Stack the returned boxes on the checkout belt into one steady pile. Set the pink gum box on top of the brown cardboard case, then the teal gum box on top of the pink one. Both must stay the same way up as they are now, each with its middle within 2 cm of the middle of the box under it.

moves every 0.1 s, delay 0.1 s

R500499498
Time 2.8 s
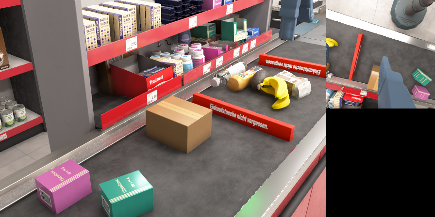C528 R566564446500600500436500423090e587453365

R492500496
R480502493501498501500
R468506489503495503500
R459509485504490506500
R456511483505486507500
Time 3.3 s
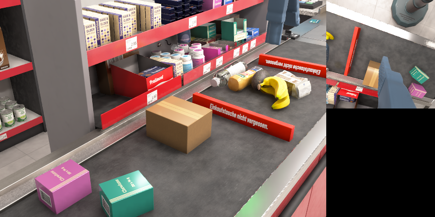C528 R555566443497600502441500420090e584453365

R458512484504485507500
R460512485503484508500
R461513486503484508500
R461513487503484508500
R461514486503483508500
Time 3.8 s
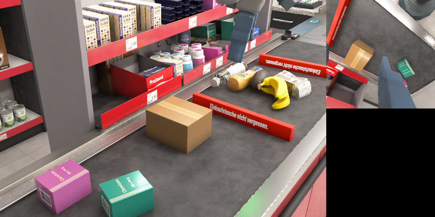C528 R533573436483598506466500406090e578453363

R462515486502483509500
R462515487501484509500
R462516487501484508500
R462516487500483508500
R461517486500482506500
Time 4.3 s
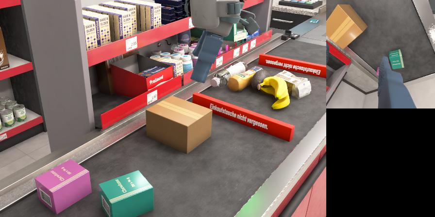C528 R512582429468595501496500400090e571457367

R461519487500482503500
R461520487500482501500
R461520487500482501500
R462520487500482501500
R462521487500482501500
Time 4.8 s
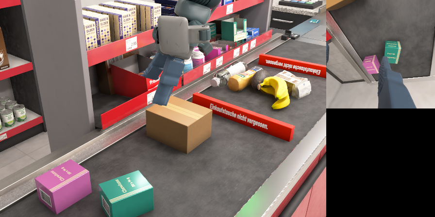C528 R491593423466594490530500405090e557468373

R463522488500482501500
R463523488500483501500
R463523488500483500500
R464523488500482500500
R464525487500483501500
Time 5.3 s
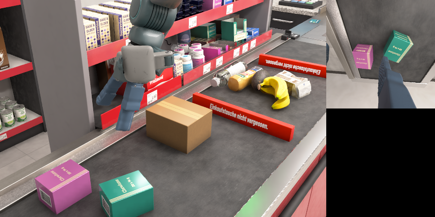C528 R470606417472594479560499420090e542484378

R463527485500486501500
R467525486500490501500
R475520488500495501500
R486511492
R496503496501500501500
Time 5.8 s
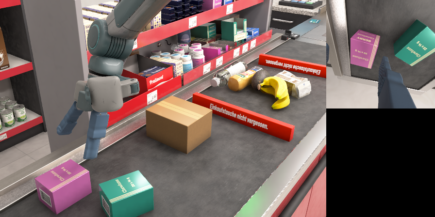C528 R453619411477593473575499433090e528502378

hold
hold
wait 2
R501498499
R502497499
hold
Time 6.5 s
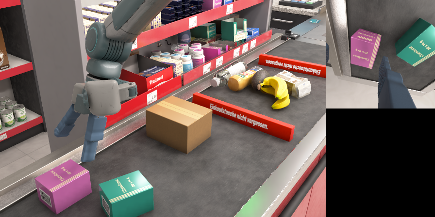C528 R452620410476593474574500433090e527503378

hold
R500500498
R494510493
R487521488
R485527486500501500500
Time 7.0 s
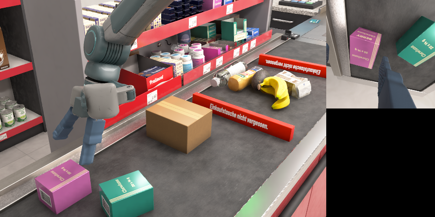C528 R451623408476593473575500433090e526504378

R486526487
R488523489
R490519493
R492515496
R495512497
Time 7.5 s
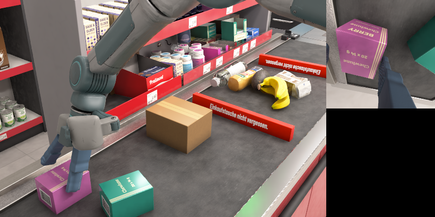C528 R443636403476593474574500433090e520516376

R498506498
hold
hold
R502498500500500500483
hold
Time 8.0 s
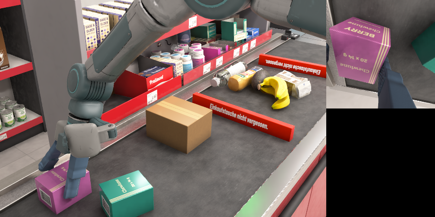C528 R442639403476593474574500433090e519519376

hold
hold
hold
R501499499499500500493
hold
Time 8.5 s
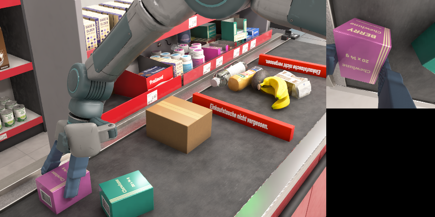C528 R442638403476593474574500433077e519519376

hold
R505487503
R510475507500502500500
R515465514500508500500
R519463518500513500500
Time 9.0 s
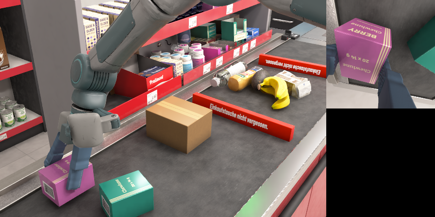C528 R445632405475593474572500431075e521515376

R520467521500516500500
R519474520500518500500
R518479520500518500500
R518480521501518500500
R520482522501518500500
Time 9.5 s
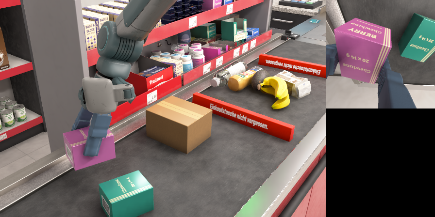C528 R455618416468593483547499412075e530499378

R520483523501518500500
R520484524500518500500
R520485524500518500500
R521488525501518500500
R521488526501518500500
